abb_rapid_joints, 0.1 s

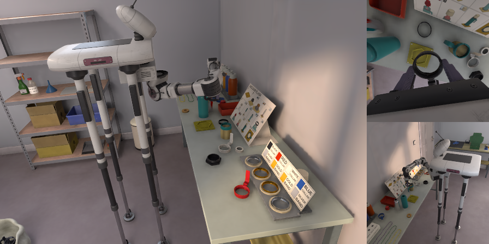R joints 46 100 -79 126 105 -93 51, 600 122 1043, 0 0 -100, 51 -86 0, 70. Torso joints 687. Base. Camera 257 -1408 1669, 7 88 -46, 99 -12 -8
MoveAbsJ [45.6,100.3,-78.7,125.6,104.7,-93.0,51.0], vmax, fine, tool0;
g_MoveTo 70.2;
Set_torso [687.1];
Set_base [0.0,0.0,0.0];

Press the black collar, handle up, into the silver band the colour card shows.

MoveAbsJ [54.3,98.9,-78.0,125.8,104.1,-94.5,46.4], vmax, fine, tool0;
g_MoveTo 60.3;
Set_base [0.0,-0.1,0.0];
